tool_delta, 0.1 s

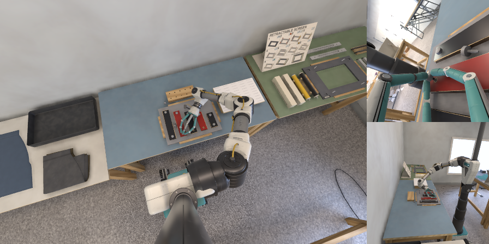R -4 1096 339, -46 33 -83, 10 94 31, 9, tips 0 -6 196, 14 5 199, -12 4 198. Base. Camera 1139, 0 93 36, 100 0 0

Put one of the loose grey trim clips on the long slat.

R499503500500500500491t500506498i478494492m522495491
